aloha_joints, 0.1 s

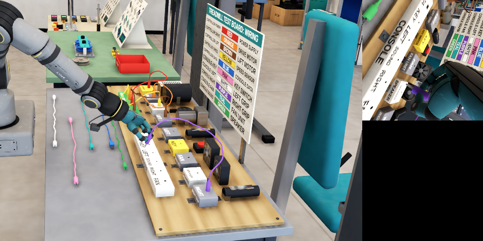R joints 80 42 58 124 -2 -15 -114, 516 -182 938, 53 -59 -61, 66 74 -14, 2, tips 15 28 90, 15 47 92, 6 38 52. Torso joints 579. Base. Camera 236 -1442 1542, 26 89 -38, 96 -25 7
[1.401, 0.728, 1.007, 2.160, -0.029, -0.268, -1.983, 0.02, 0.015, 0.028, 0.090, 0.015, 0.047, 0.092, 0.006, 0.038, 0.052, 0.579, 0.000, 0.000, 0.000]

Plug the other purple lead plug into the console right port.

[1.442, 1.097, 0.997, 2.044, -0.303, -0.418, -2.045, 0.00, 0.018, 0.049, 0.077, 0.020, 0.028, 0.077, 0.006, 0.038, 0.053, 0.579, 0.000, 0.000, 0.000]
